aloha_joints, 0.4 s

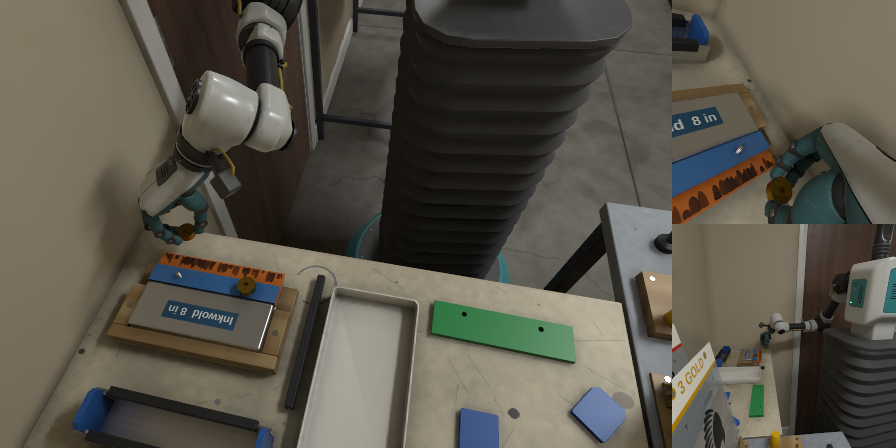R joints -11 42 107 4 -85 80, 359 -503 69, 1 0 -100, 39 -92 0, 18, tips 15 29 124, 24 62 126, 5 62 125, -10 43 56, -22 41 51. Torso joints 446. Base. Camera 709 -241 610, -57 -5 -82, -6 100 -2
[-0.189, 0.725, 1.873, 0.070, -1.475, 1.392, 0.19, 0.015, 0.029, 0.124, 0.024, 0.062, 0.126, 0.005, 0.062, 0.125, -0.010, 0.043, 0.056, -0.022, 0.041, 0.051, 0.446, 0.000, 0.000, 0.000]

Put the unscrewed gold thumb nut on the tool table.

[-0.103, 0.558, 1.716, -0.092, -1.533, 1.488, 0.03, 0.017, 0.045, 0.119, 0.022, 0.052, 0.123, 0.005, 0.055, 0.122, -0.010, 0.043, 0.056, -0.021, 0.041, 0.052, 0.446, 0.000, 0.000, 0.000]
